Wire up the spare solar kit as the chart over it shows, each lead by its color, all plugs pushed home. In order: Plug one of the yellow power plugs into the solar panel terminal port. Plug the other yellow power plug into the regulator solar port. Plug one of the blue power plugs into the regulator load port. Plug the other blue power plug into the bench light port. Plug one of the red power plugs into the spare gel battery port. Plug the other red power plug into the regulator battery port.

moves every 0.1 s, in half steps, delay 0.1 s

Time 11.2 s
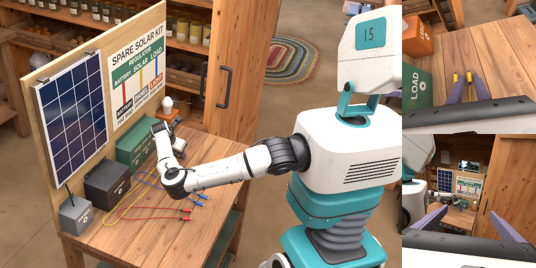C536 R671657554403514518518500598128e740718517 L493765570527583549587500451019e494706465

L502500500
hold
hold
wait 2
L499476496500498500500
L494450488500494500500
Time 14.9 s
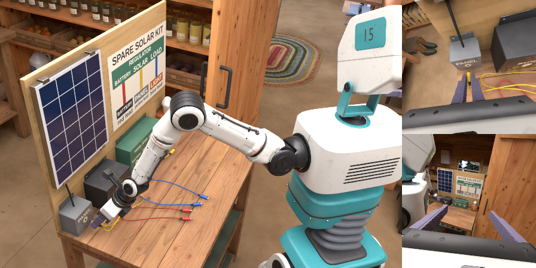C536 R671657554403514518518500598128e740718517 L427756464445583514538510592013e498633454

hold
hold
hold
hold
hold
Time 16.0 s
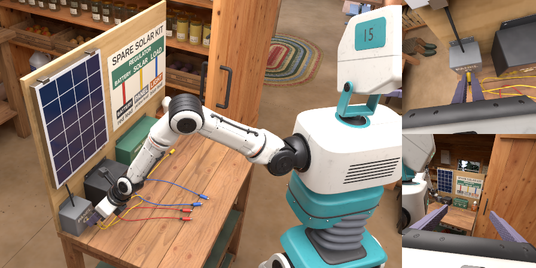C536 R671657554403514518518500598128e740718517 L423756466446583514539510591013e498635453

L480496508
L475496509
L473496510
L473496510
L475496509503500507500
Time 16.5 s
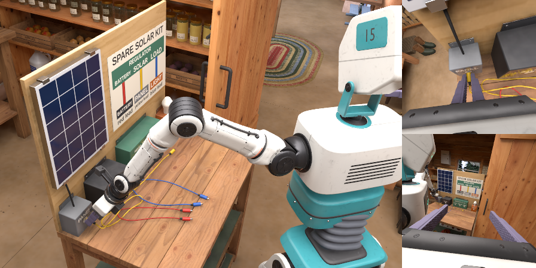C536 R671657554403514518518500598128e740718517 L421756466447584513539510591013e497636451

hold
hold
L489498504
L496500501501500504517
L498500500501500504500
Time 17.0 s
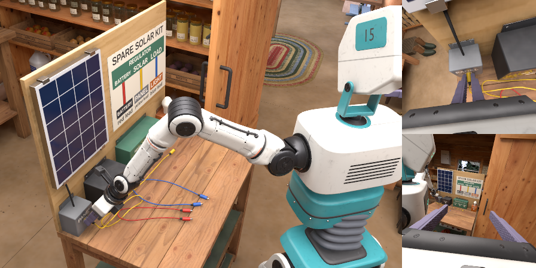C536 R671657554403514518518500598128e740718517 L421756466446583514539510591013e497636452

hold
hold
hold
hold
hold
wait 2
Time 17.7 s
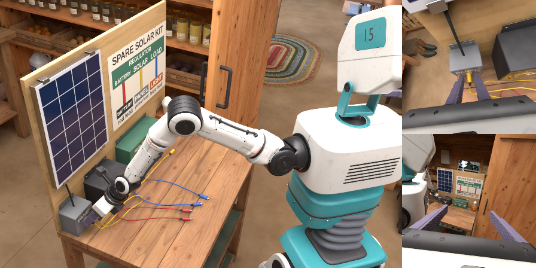C536 R671657554403514518518500598128e740718517 L420756466445582514539511591030e497636453

L524486501500502500500
L550470507500508500500
L570462535500524500500
L582466562500538500500
L582474580500546500500
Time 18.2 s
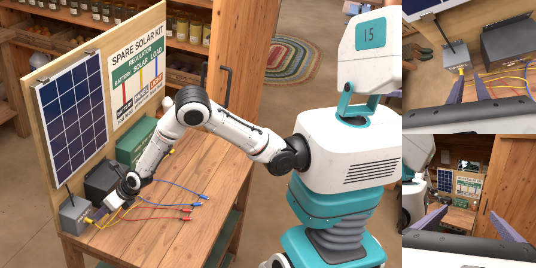C536 R671657554403514518518500598128e740718517 L432750471447582521550511586030e501629453

L577480592500548500500
L571484601500548500500
L566488604500548500500
L564492605500548500500
L562496607500546500500
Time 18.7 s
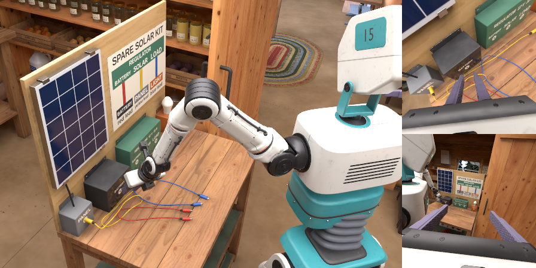C536 R671657554403514518518500598128e740718517 L452745497460582541582512556030e507622450

L559498608500546500500
L557500608500546500500
L555502609502546500500
L552504611502548500500
L550506612500548500500e447602461
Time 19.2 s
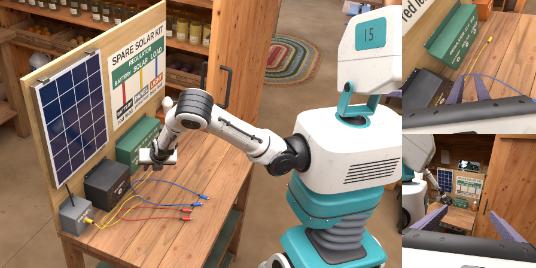C536 R671657554403514518518500598128e740718517 L468745526480582554598513516030e503628449

L545506609502544500500
L537510591502536500500
L529512570500530500500
L527510562500526500500
L520510556502524500500
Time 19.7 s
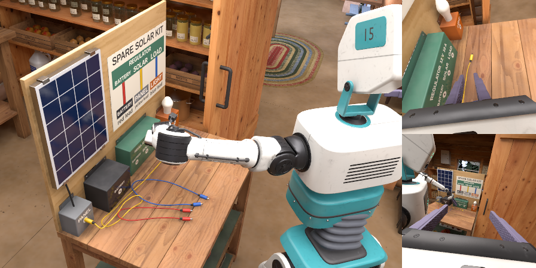C536 R671657554403514518518500598128e740718517 L479747551500582557597513480030e491656446

L510510545502518500500e500676500
L506512538502514500500e512650519
L511510542500514500500e514604538
L511512533500514500500
L507510524500510500500
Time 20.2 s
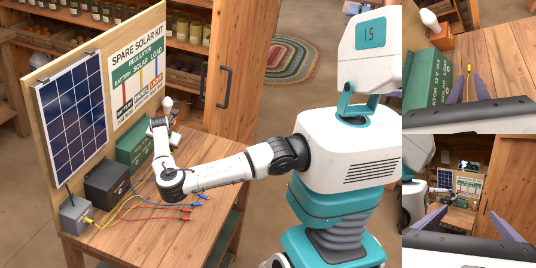C536 R671657554403514518518500598128e740718517 L482750563510582557592513464030e491694450

L501506513
hold
hold
L501500502500500500495
L504504517
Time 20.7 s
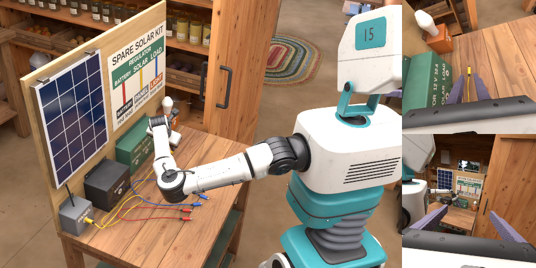C536 R671657554403514518518500598128e740718517 L482751565512582556591514461030e491699454

L508510535
L509522543
L509534541502498500500
L507544530
L504550517
